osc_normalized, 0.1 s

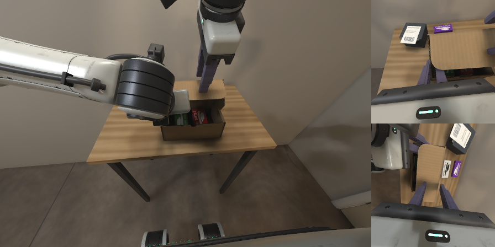R 475 -89 213, 39 0 -92, 92 -1 39, 45. L 468 29 114, 69 1 -72, 4 -100 2, 14. Base. Head -6 47. Camera 149 -8 385, 68 -7 -73, -10 -99 0

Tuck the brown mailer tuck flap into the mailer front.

[0.000, 0.000, 0.000, 0.000, 0.000, 0.000, 0.29, -0.060, 0.009, 0.004, -0.006, 0.014, -0.013, 0.78, 0.000, 0.000, 0.000, 0.000, 0.000]
